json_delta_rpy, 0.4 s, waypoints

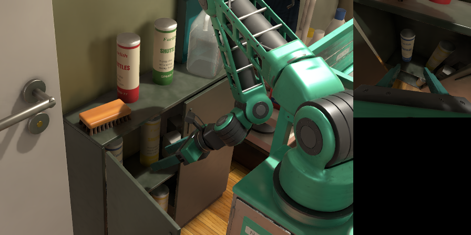R 186 -551 173, 19 -68 -71, -96 -26 0, 80. Camera 1024 193 1195, -61 -51 -61, -68 73 7

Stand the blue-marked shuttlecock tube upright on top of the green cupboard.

{"arm": {"position": {"x": 42.2, "y": -43.4, "z": -67.1}, "rotation": {"roll": 0.0, "pitch": 0.2, "yaw": 0.2}}}
